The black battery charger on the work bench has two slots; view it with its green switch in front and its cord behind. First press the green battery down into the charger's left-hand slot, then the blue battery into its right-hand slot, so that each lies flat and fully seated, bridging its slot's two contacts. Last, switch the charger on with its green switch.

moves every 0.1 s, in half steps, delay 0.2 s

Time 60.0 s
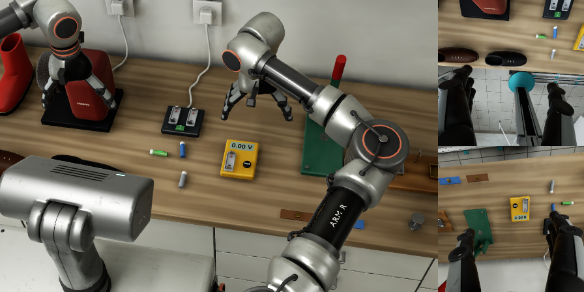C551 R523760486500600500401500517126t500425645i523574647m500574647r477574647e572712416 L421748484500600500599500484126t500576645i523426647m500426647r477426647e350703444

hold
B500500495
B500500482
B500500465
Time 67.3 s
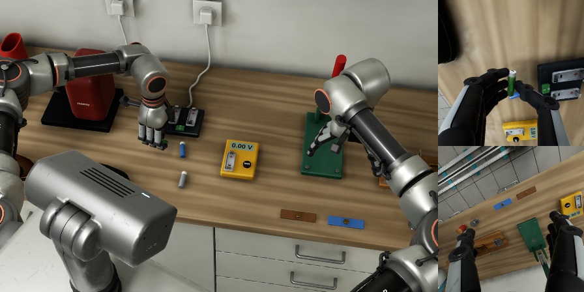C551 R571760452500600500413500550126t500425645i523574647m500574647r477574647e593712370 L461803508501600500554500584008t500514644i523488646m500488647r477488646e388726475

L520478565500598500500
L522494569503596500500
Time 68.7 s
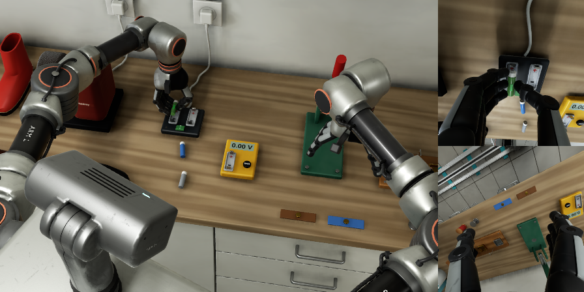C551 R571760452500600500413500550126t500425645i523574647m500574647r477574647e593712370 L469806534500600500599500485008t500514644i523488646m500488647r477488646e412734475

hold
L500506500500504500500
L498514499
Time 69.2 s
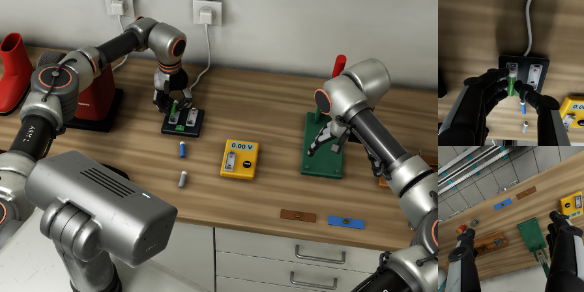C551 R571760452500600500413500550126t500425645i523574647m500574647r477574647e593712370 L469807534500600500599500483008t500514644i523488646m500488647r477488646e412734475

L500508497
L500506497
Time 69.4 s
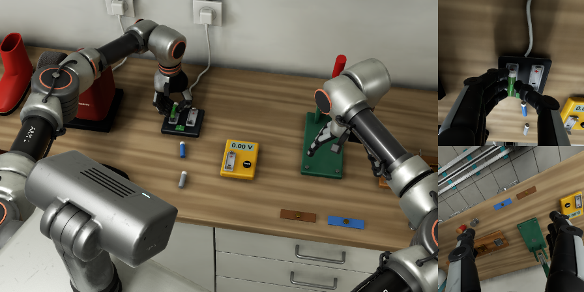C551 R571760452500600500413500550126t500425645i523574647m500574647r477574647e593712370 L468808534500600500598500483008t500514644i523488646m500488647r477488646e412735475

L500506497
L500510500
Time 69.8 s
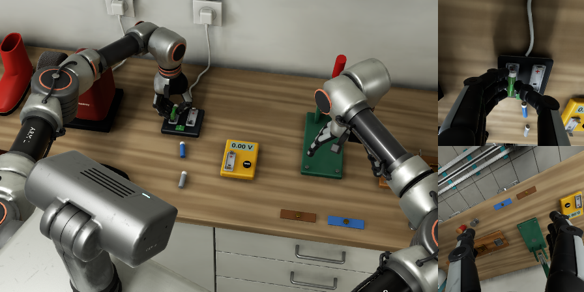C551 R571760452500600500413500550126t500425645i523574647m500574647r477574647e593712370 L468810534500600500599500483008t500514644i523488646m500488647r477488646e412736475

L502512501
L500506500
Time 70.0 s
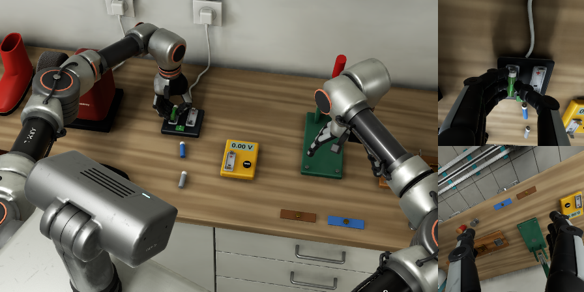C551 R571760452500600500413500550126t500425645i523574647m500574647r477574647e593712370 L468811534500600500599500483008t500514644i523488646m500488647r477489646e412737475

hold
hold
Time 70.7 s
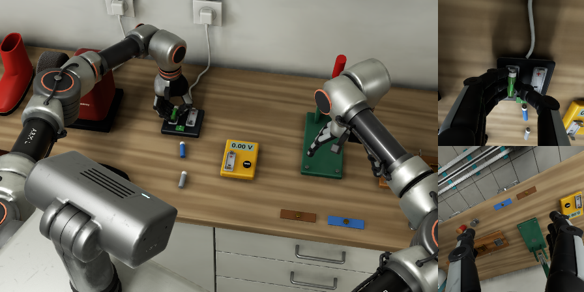C551 R571760452500600500413500550126t500425645i523574647m500574647r477574647e593712370 L468811534500600500599500483010t500516645i523488646m500488646r477488646e412737475

Lt500501499i500497500m500497500r500497500
L499506502
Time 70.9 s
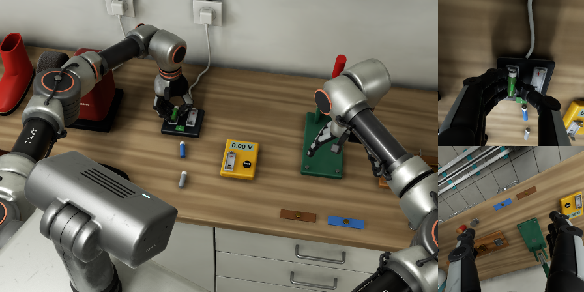C551 R571760452500600500413500550126t500425645i523574647m500574647r477574647e593712370 L468811534500600500599500483011t500517645i523487646m500488646r477488646e412737475

Li500497501m500497501r500497501
L499504502i500497501m500497501r500497501
L499494502500498500500i500497501m500496501r500496501
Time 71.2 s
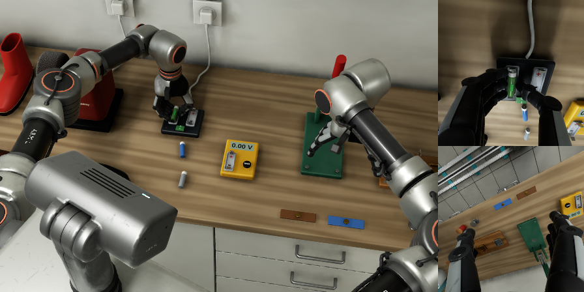C551 R571760452500600500413500550126t500425645i523574647m500574647r477574647e593712370 L469811534500600500599500483013t500517644i523486646m500487646r477487646e413737475

L500484500500496500500t500499500i500497501
L510476500
L521476498t500500501
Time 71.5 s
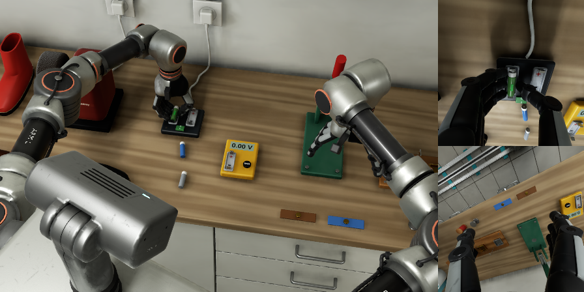C551 R571760452500600500413500550126t500425645i523574647m500574647r477574647e593712370 L468811534500600500599500484015t500517644i523484646m500484646r477484646e412736475

L522488496t500501501m500501500
L514504498m500501500
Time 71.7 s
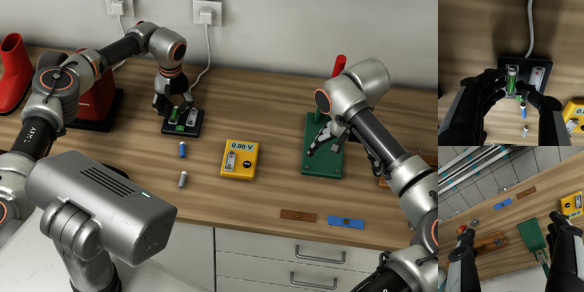C551 R571760452500600500413500550126t500425645i523574647m500574647r477574647e593712370 L470808534500600500599500485016t500517644i523484647m500483647r477483647e414735475

L506514499
L502516501
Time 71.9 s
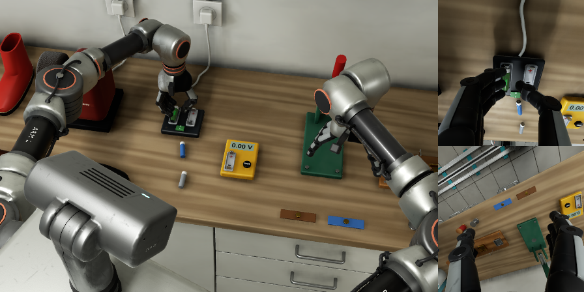C551 R571760452500600500413500550126t500425645i523574647m500574647r477574647e593712370 L472807533500600500599500485016t500517645i523483647m500483647r477483647e415735475

L500510500
L500510500m500499500
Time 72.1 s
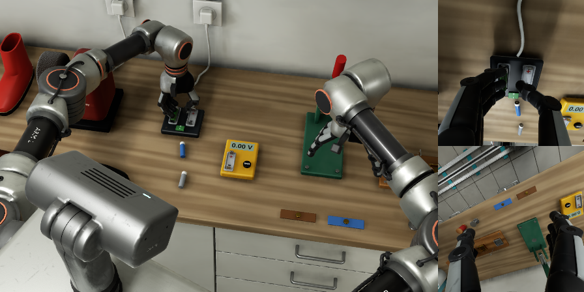C551 R571760452500600500413500550126t500425645i523574647m500574647r477574647e593712370 L473808533500600500599500485016t500518645i523484647m500484646r477484646e416735475

hold
hold
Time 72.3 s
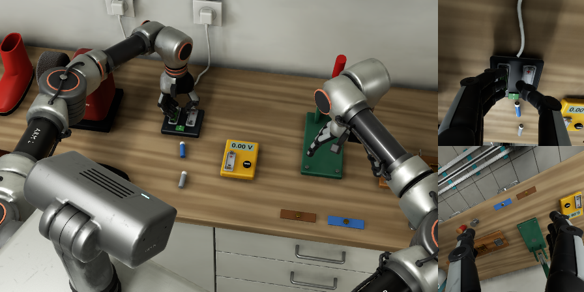C551 R571760452500600500413500550126t500425645i523574647m500574647r477574647e593712370 L472808533500600501599500485016t500518645i523484646m500484646r477484646e416736475

L500492497t500503500i500496500m500496500r500497500
L501472488498496499500t500507500i500492500m500491501r500492501
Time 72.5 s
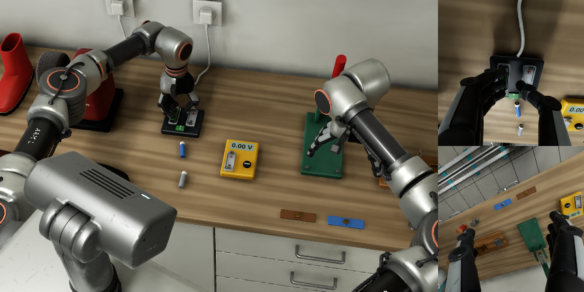C551 R571760452500600500413500550126t500425645i523574647m500574647r477574647e593712370 L473808533500600501599501485016t500518645i523484646m500484646r477484646e416736475

L504452459498488499500i500493500m500493500r500493500e460460508
L507446427500482500500i500496500m500496500r500496500
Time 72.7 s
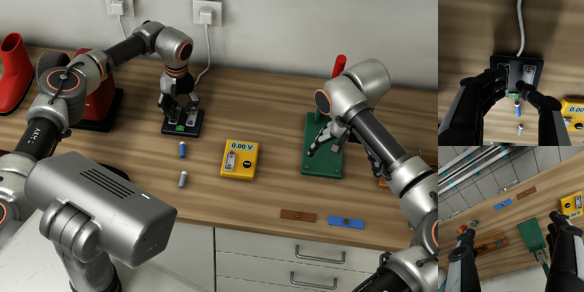C551 R571760452500600500413500550126t500425645i523574647m500574647r477574647e593712370 L473807533500600500599500485019t500519645i523482646m500482646r477482646e414734475

L510466406500478500500i500499500
L510494402498478499500
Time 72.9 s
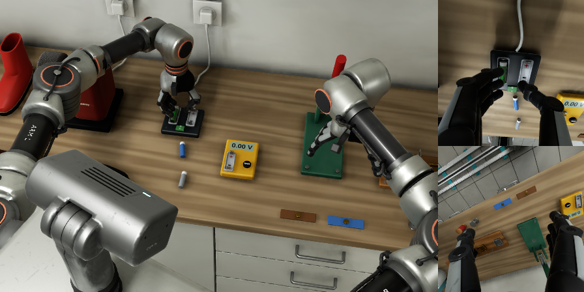C551 R571760452500600500413500550126t500425645i523574647m500574647r477574647e593712370 L473802527500600500600500490028t500523645i523477646m500477647r477477647e408728476

L509522421497482500500
L508536444497488500500
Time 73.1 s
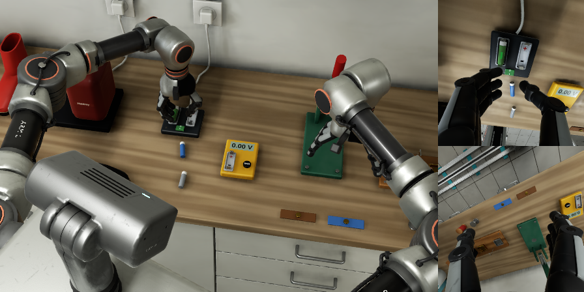C551 R571760452500600500413500550126t500425645i523574647m500574647r477574647e593712370 L475799517500600501600500499030t500524645i523477646m500477646r477477647e403726476

L505534469
L500524486
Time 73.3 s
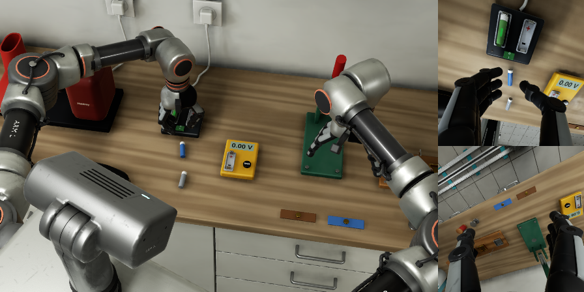C551 R571760452500600500413500550126t500425645i523574647m500574647r477574647e593712370 L476802509500600501600500505030t500524645i523477646m500477646r477477647e401728476

L499512494
hold
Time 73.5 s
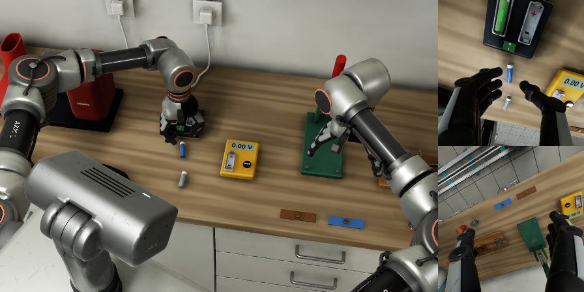C551 R571760452500600500413500550126t500425645i523574647m500574647r477574647e593712370 L476805506500600500600500506030t500525645i523477646m500477646r477477647e401729476

hold
hold
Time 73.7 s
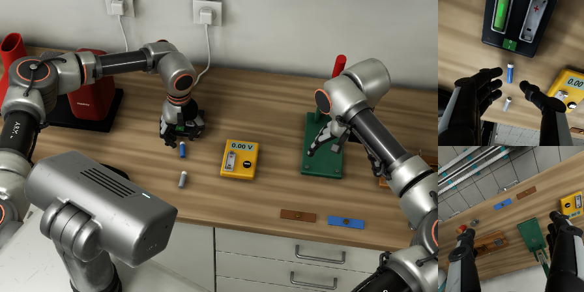C551 R571760452500600500413500550126t500425645i523574647m500574647r477574647e593712370 L476806506500600500600500506030t500525645i523477646m500477646r477477647e401729476

hold
L500514500t500499500m500501500
L498530499t500494498i500503499m500503499r500503499
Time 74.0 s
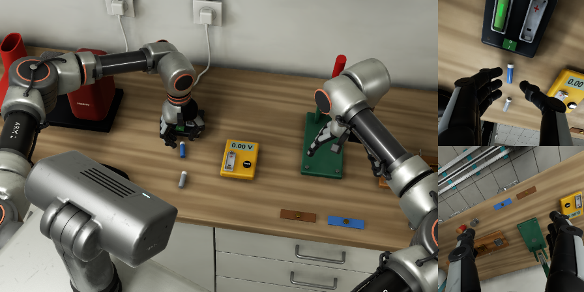C551 R571760452500600500413500550126t500425645i523574647m500574647r477574647e593712370 L476806506500600500600500506030t500525645i523477646m500477646r477477647e401729476

L498538499t500498500i500502500m500502500r500502500
L497536500t500497499
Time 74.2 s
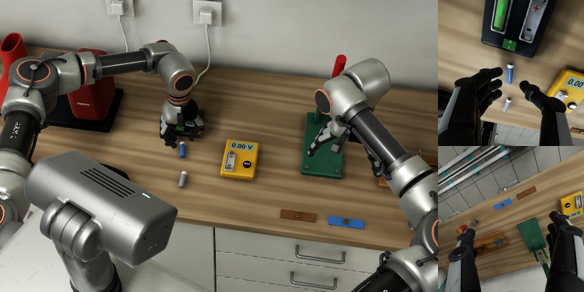C551 R571760452500600500413500550126t500425645i523574647m500574647r477574647e593712370 L476808506500600500600500506029t500524645i523477646m500477646r477477646e401731476

L497532500t500490497i500505499m500505499r500505499
L498526499t500500501i500500501m500500501r500501500
